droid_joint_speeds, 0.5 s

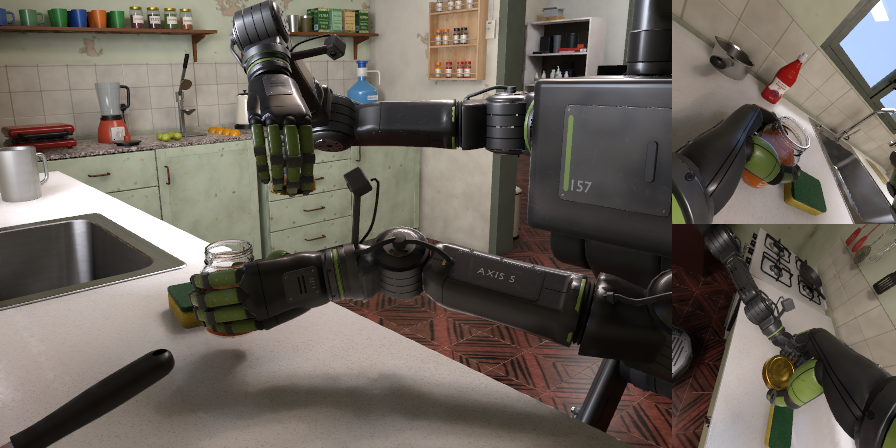R joints 88 51 -56 88 106 -90 -28, 494 -229 193, 0 0 -100, 37 93 0, 56, tips 15 9 124, 21 80 125, 4 80 126, -12 73 122, -27 76 109. L joints 60 0 -68 72 -3 -32 140, 622 -211 92, 27 -94 -20, -96 -27 -1, 50, tips 15 -10 124, 20 -74 125, 4 -75 126, -13 -80 122, -28 -83 109. Torso joints 387. Camera 915 408 333, -59 -77 -26, -79 61 -2

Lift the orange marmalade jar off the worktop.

[0.04, -0.25, -0.08, 0.11, -0.12, 0.13, 0.31, 0.57, 0.000, 0.000, 0.000, 0.000, 0.000, 0.000, 0.000, 0.000, 0.000, 0.000, 0.000, 0.000, 0.000, 0.000, 0.000, -0.19, 0.49, -0.06, 1.00, 0.02, -0.39, 0.01, 0.63, 0.000, 0.000, 0.000, 0.000, 0.000, 0.000, 0.000, 0.000, 0.000, 0.000, 0.003, -0.001, 0.001, 0.006, 0.000, -0.002]
